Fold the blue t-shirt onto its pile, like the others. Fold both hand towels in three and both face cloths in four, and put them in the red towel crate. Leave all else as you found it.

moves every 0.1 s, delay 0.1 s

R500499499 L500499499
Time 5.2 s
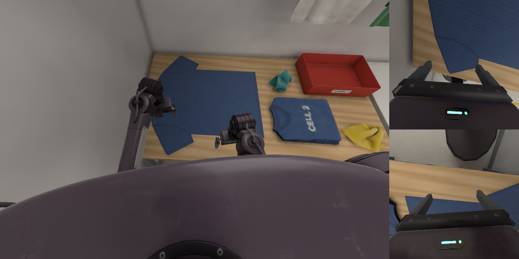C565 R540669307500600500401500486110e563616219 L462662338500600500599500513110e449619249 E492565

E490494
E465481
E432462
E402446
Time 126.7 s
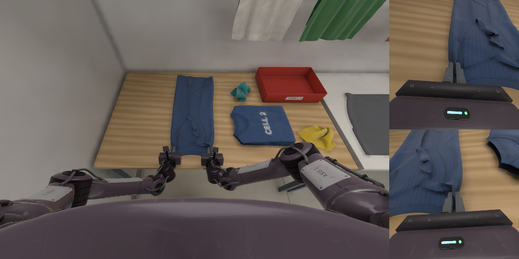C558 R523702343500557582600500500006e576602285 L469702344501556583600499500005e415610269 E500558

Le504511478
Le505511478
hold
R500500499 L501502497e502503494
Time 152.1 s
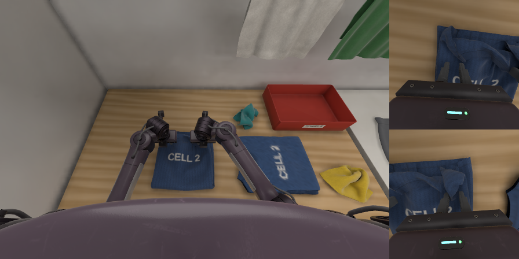C558 R510671335500598521600500500024e560621254 L467671336500598521600500499024e439623240 E500558

R499499484502500500500 L497501485502500500500
R498500484502500501500 L498501486502500499500
R498500489 L499503491
R499503494 L499506495
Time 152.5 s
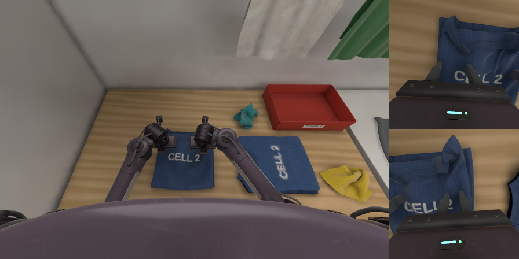C558 R509671329500597524600500499024e564622250 L466672331501597524600500499062e435623234 E500558

R498509498 L500509500
R497513500 L500512502
R498513500 L500511503
R499511500 L500508504
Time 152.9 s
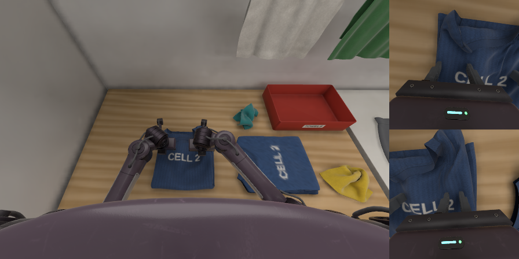C558 R508676329500597524600500499024e567621251 L466676331501597523600500499062e433623234 E500558

R499506503 L500504506
R500501506 L501500508
R500499511 L501499511
R501500515 L500499514
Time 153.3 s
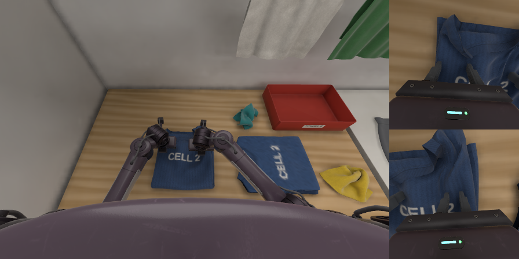C558 R508678331500597524600500499024e568621254 L466678334501597524600500499062e433623237 E500558

R501499518499500500500 L500499516
R501499521e487498513 L499499517499500500500
R501499522 L499499519
R502499523499500500500 L500499520499500500500
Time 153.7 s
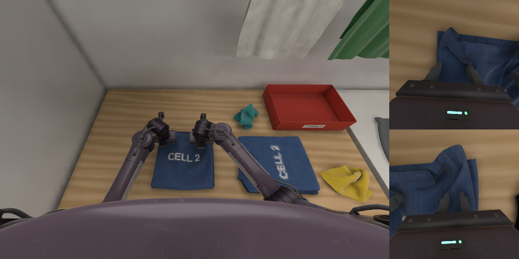C558 R508678340500597523600500499024e564620258 L466678342501597522600499499062e436623243 E500558

R501499524 L500499519
R501499523499500500500 L500499519499500500500
R501499521 L500499519
R502499520 L499499518
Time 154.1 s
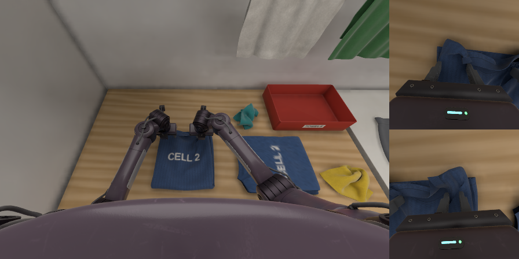C558 R509678350500598521600500499024e559617266 L466678351501598521600499499062e439622252 E500558

R503499519499500500500 L499500518499500501500
R502500519 L499500518
R502501519499500500500 L499500519499500500500
R503501518499500500500 L498501519
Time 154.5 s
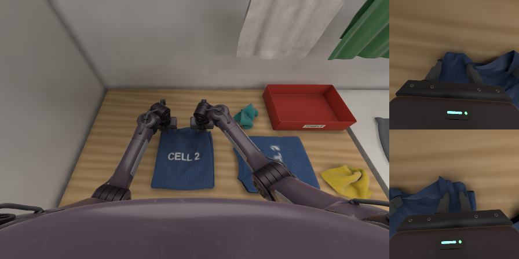C558 R510679359500598519600500499024e556613274 L465679359500598519600500499062e441619261 E500558

R503500518 L498500518499500500500
R503500518499500500500 L498500517499500500500
R502500517 L499500517
R501499516 L499499517500500500500
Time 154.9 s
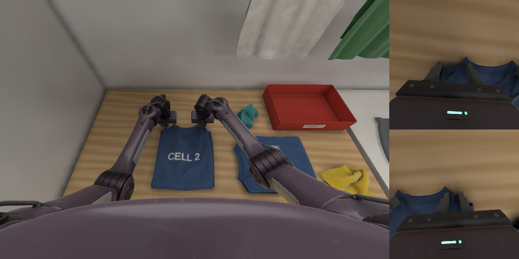C558 R511679368500599517600500499024e553607282 L464679368500598517600500499062e442615270 E500558

R501495515 L500495516
R500491514 L501491515
R501487513 L500487513
R501483512 L500484512
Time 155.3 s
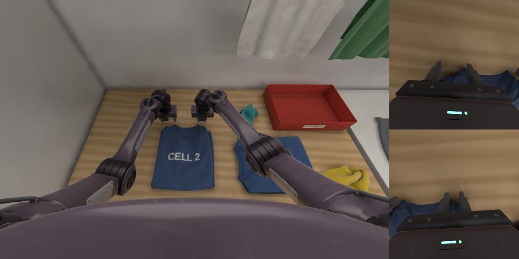C558 R511677375500599517600500499024e550601289 L464677375500599517600500499062e444611278 E500558

R500483509 L500484509
R500485506 L500485507
R501489504 L501489504
R501493502 L501493502
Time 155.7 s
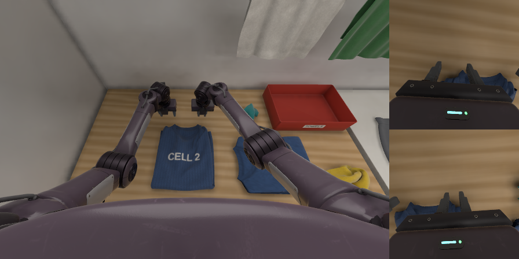C558 R511671380500598517600500499024e549596292 L464671380500598517600500499062e445608282 E500558

R501497499
L500498499
hold
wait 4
R501498497 L501498498
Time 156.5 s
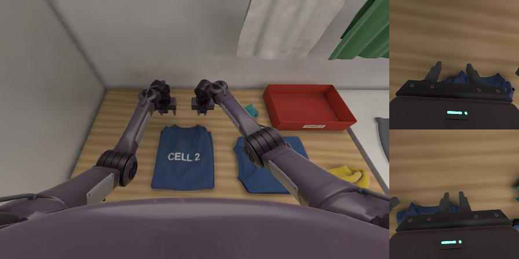C558 R511670380500598517600500499024e548595293 L464670380500598517600500499062e445607283 E500558

hold
L500499498
R501499498
hold
B498498504
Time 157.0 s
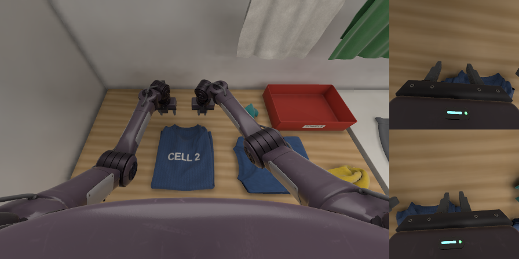C558 R511670380500598517600500499024e548596293 L464670380500598517600500499062e445607283 E500558

B492490517
B484480534
B477471549
B473466559
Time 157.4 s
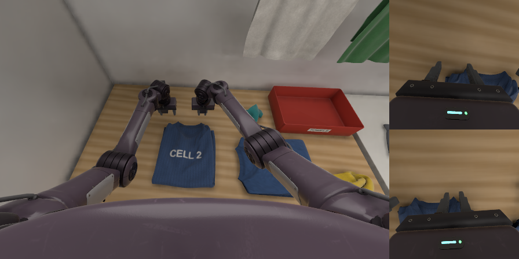C558 R512670379501599517600500499024e550596291 L465670379500599517600500499062e446607283 E500558

B471464562
B473465559
B477470551
B483478538
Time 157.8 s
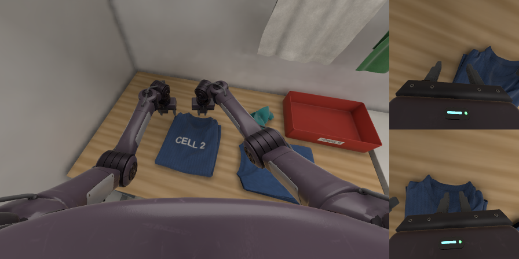C558 R511669381500598518600500499024e548596295 L464669381500598518600500499062e444607286 E500558

B491489521
hold
L498500500
hold
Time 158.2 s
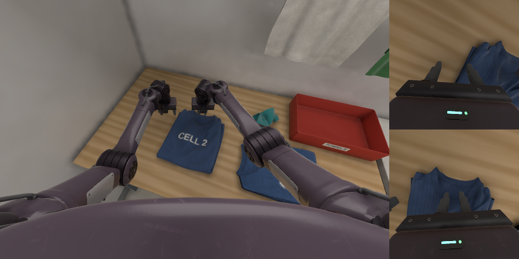C558 R511670381500598517600500499024e548595294 L464670381500598517600500499062e444607284 E500558

hold
hold
hold
hold
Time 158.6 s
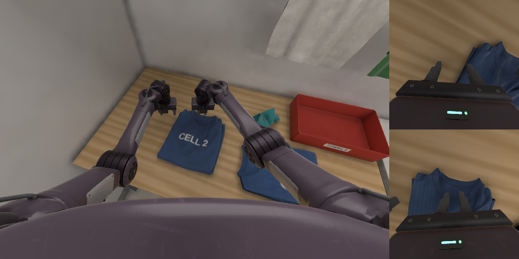C558 R511670380500598517600500499024e549596293 L464670380500598517600500499062e445607282 E500558

hold
hold
hold
R502498497500501500540 L500498498500501500540
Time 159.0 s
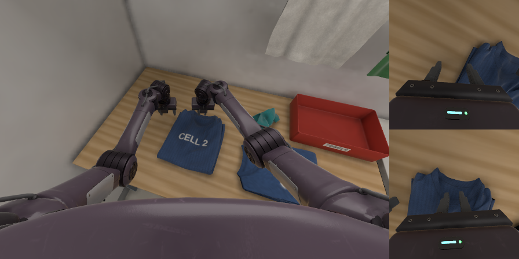C558 R511670380500598517600500499024e549596293 L464670380500598517600500499062e445607282 E500558

R504498495500503500540 L501498497500503501540
R506499493499506501540 L501499497499507501540
R508499492498509502540 L502499496498510501540
R510499491498512502540 L502499496498513502537
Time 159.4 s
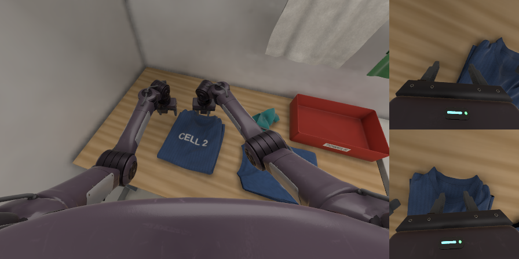C558 R513670378501599516600501492052e549597292 L464670380500599516600501492080e445607283 E500558

R512499488498514501540 L503499495498515502500
R512498487498515501537 L503498494498516502500
R512499487498516502500 L503498494498517502500
R512499487498516502500 L503499494498518501500
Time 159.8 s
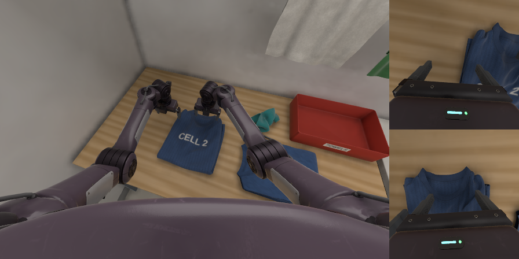C558 R518669374501599513596503471109e551602287 L466669378501599513595504468109e445606284 E500558

R511499487498516501500 L504499493498517501500
R509499487498516501500 L504499493498517501500
R508499487498517501500 L504499493498517502500
R507499487498517501500 L504498493498517502500
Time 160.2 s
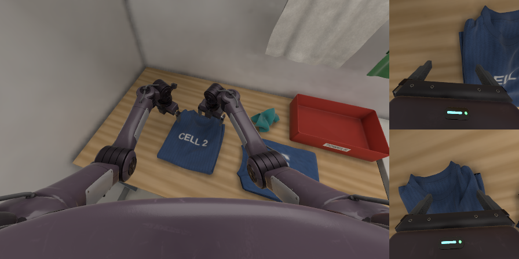C558 R522669369502600510585504448110e552607281 L467670376502600510583504444109e444605285 E500558

R506500488498516501500 L504498493498517501500
R504500488498516501500 L504499493498517501500
R503499488499517501500 L504500492499517501500
R501499489499517501500 L504499492499517501500
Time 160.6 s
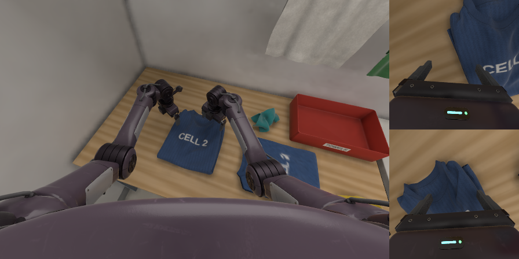C558 R524669364502600506569503427110e551611276 L469670373502600506565504424109e445604287 E500558

R500499489499516502500 L504499492499517501500
R499499489499516501500 L505499492499517501500
R498501488499517501500 L505499492499516501500
R498501489499517501500 L505500491499516501500
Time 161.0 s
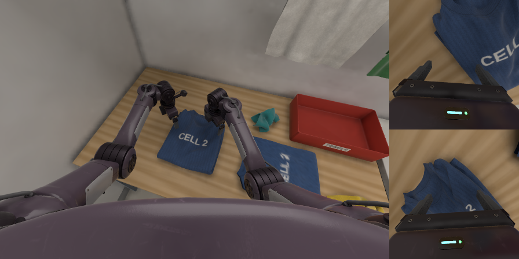C558 R524669360501600505548503412110e550614272 L471670370501600505543504410109e444603287 E500558

R499501489499517501500 L505501491499517501500
R498501488499517501500 L506502491499517501500
R497502488499517501500 L506502490499516501500
R497503488499517500500 L506502489499516501500
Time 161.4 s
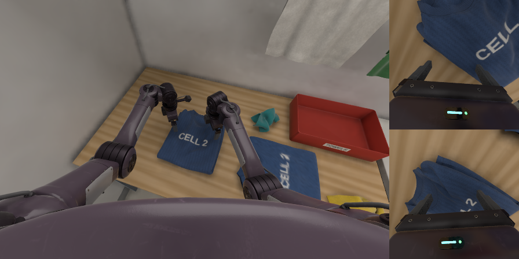C558 R523670355500600503523502403110e549616267 L473671367501600503518503402109e445603287 E500558

R498503488499517500500 L506502490499516500500
R498504487499517501500 L506503490499516500500
R497504487499518501500 L506503489499516500500
R496504487499517500500 L506503489499516500500
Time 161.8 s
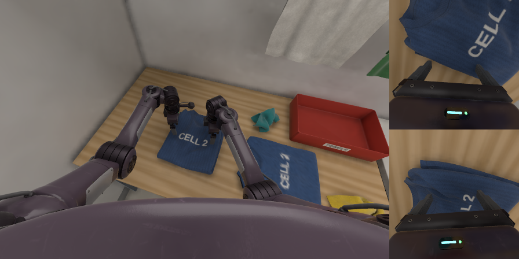C558 R522672350500600501496501400110e549618263 L476672363500600501493501400109e445603287 E500558

R497503488500516500500 L506503490499515501500
R498503489500514500500 L506503491500512501500
R498502491500511500500 L505502493500510500500
R499502494500507500500 L503501495500507500500
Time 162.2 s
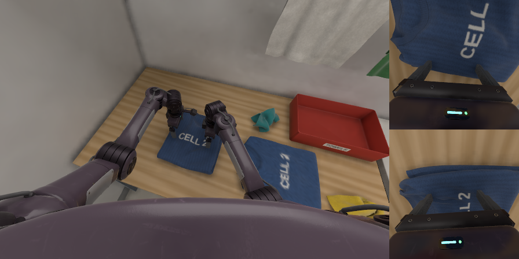C558 R521674345500600501472501404110e549619259 L479674360500600501472500404109e445604287 E500558

R499501496500504500500 L501500497500504500500
hold
L500499498
hold
hold
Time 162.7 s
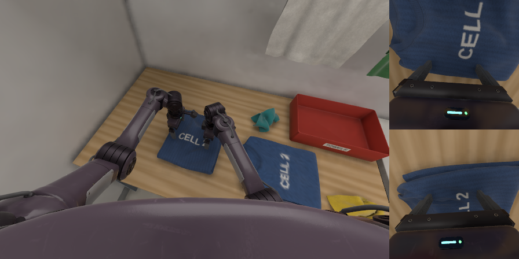C558 R520674344500600500467500406110e549620257 L479675359500600500467500406109e444604287 E500558

hold
hold
R500499500
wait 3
R500501499 L500500498
R500503499 L500502499
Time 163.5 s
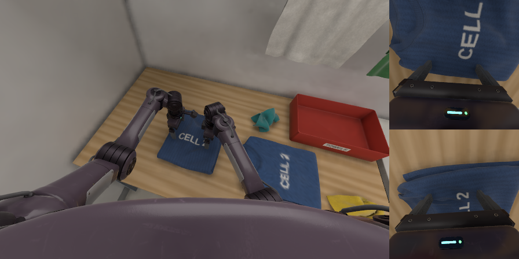C558 R520674344500600500467500405110e549620258 L479675359500600500467500406109e444604287 E500558

R500504499 L500504499
R501506499 L500505499
R501507499 L500506498
R500507499 L500507499
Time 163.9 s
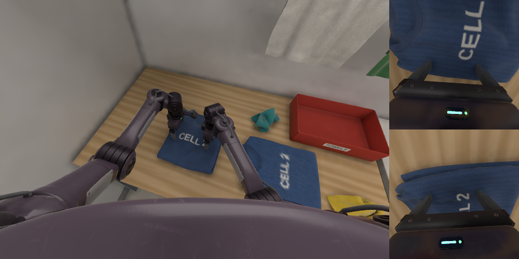C558 R520677344500600500467500405110e549620258 L479677359500600500467500406109e444604287 E500558

R500507499 L500507498
R500507499 L500506498
R500507499 L500506498
R500507499 L500506499
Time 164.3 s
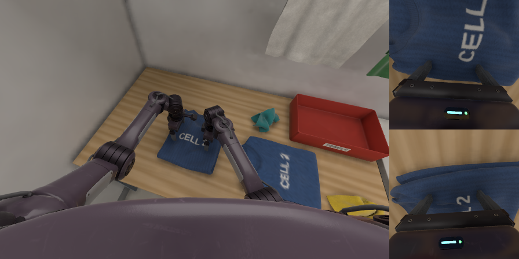C558 R520680344500600500467500405110e549620258 L479680359500600500467500406110e443604287 E500558

R501505499 L500505499
R501503499 L500503499
L500502499
R500502499
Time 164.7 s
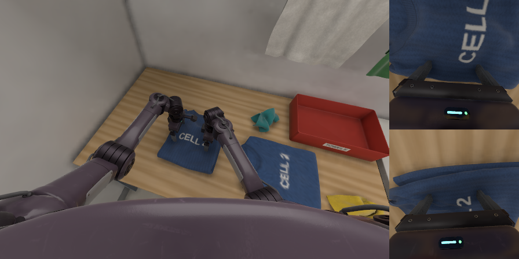C558 R520682345500600501467501405110e549620259 L479682359500600500467500406109e443603288 E500558

hold
hold
R501502499500499500500 L500502497500499500500
R501502500500498500500 L499502496500497500500
R501502501500496500500 L499502494500495500500
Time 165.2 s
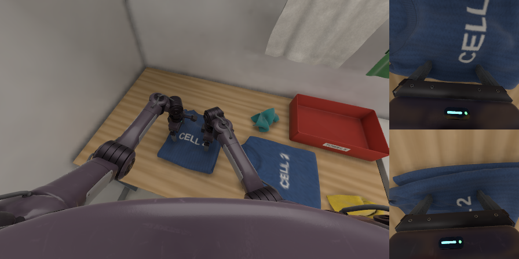C558 R520682345500600501468501405110e549620259 L479682359500600500468500405109e444603288 E500558

R501501503500493500500 L498502491500493500500
R502501504500490500500 L497502488500491500500
R503502505500488500500 L496502486500489500500
R503501505500488500500 L496502486500488500500
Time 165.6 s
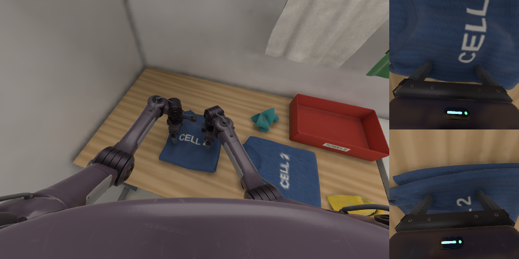C558 R520682347500600500480500402110e549619260 L478682356500600501479500402109e443606284 E500558

R502501505500488500500 L496502485499487500500
R501502505500487500500 L496502485499487500500
R501501506500487500500 L497502485500487500500
R500501506500487500500 L499502485500487500500
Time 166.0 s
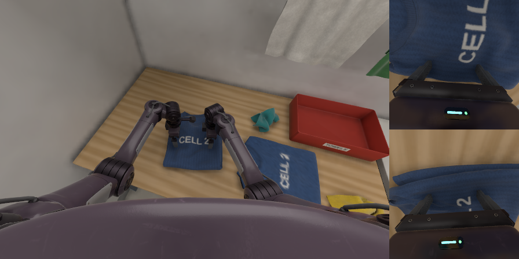C558 R521682350500600500498500400110e549618264 L477682351500600500498500400109e442611278 E500558

R499502506500487500500 L500502485500487500500
R498501506500487500500 L500502485500487500500
R498501506500487500500 L501502484499487500500
R497501506500487500500 L501502485499487500500
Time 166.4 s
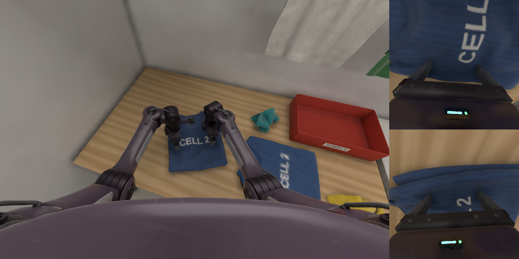C558 R520682353500600500517500402110e549616268 L477682345500600501517501402109e443615271 E500558

R497501506500487500500 L501502486500487501500
R496502506500487500500 L502502485500487501500
R496501505500487500500 L503502485500487500500
R496501505500487500500e497495509 L503502486499487500500
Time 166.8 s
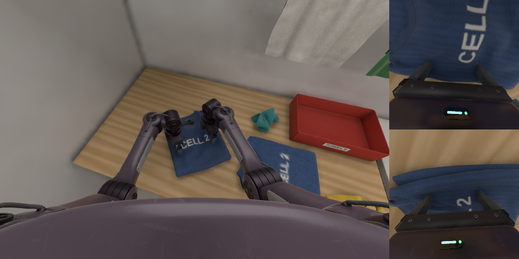C558 R519682356500600500536500407110e549614272 L477682340500600501536501407109e445618264 E500558

R495501505500487500500e496494509 L503502486499487500500
R494501504500487500500 L503502486500487500500
R494502504500487500500 L504502486500487501500
R493501504500487500500 L504502487500487501500
